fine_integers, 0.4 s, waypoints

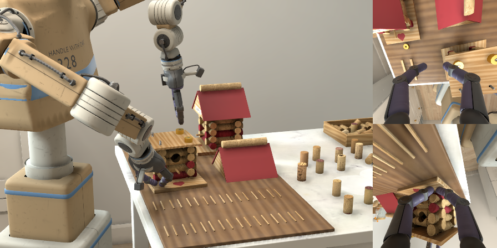R 293 36 36, 6 66 -75, -100 8 -1, 4, tips 0 -10 146, 0 10 146. L 305 246 160, 9 11 -99, 34 -94 -7, 33, tips 0 25 146, 0 -24 147. Base. Camera 706 -1444 658, -21 93 -29, 98 22 -1
29250,3593,3570,-17155,18635,6396,353,0,-1028,14584,0,985,14640,30512,24560,16016,-29970,-5269,-1704,3291,0,2503,14617,0,-2448,14670,0,0,0

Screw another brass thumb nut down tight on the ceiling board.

29128,3496,3010,-17230,18732,6389,743,0,-1264,14764,0,1073,14674,29140,30792,14051,-28146,-8705,-3675,3285,0,2485,14614,0,-2460,14665,4,-7,-4
